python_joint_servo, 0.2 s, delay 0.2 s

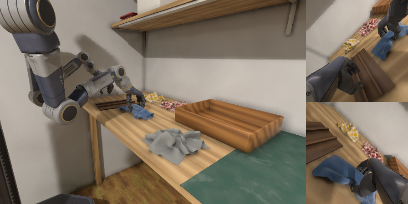R joints -51 22 26 88 -19 -70 15, 506 12 791, 2 0 -100, 99 16 2, 37, tips 15 23 124, 21 74 126, 4 75 126, -12 77 121, -27 72 109. L joints 5 4 8 121 12 -90 -18, 423 233 854, 0 -1 -100, -99 14 0, 30, tips 15 -24 124, 21 -69 125, 4 -69 125, -12 -70 122, -28 -72 109. Torso joints 554. Base. Camera 74 -766 1070, 56 78 -27, 81 -58 1
right.servo_j([-0.886, 0.377, 0.449, 1.533, -0.334, -1.227, 0.263])
right.gripper.move(0.037)
right.move_thumb(0.015, 0.023, 0.124)
right.move_index(0.021, 0.074, 0.126)
right.move_middle(0.004, 0.075, 0.126)
right.move_ring(-0.012, 0.077, 0.121)
right.move_little(-0.027, 0.072, 0.109)
left.servo_j([0.091, 0.074, 0.145, 2.106, 0.218, -1.567, -0.306])
left.gripper.move(0.030)
left.move_thumb(0.015, -0.024, 0.124)
left.move_index(0.021, -0.069, 0.125)
left.move_middle(0.004, -0.069, 0.125)
left.move_ring(-0.012, -0.070, 0.122)
left.move_little(-0.028, -0.072, 0.109)
torso.move(0.554)
base.move(0.000, 0.000, 0.000)

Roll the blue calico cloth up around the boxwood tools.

right.servo_j([-0.886, 0.376, 0.449, 1.530, -0.334, -1.224, 0.263])
right.gripper.move(0.022)
right.move_thumb(0.015, 0.025, 0.124)
right.move_middle(0.004, 0.072, 0.125)
right.move_little(-0.027, 0.071, 0.109)
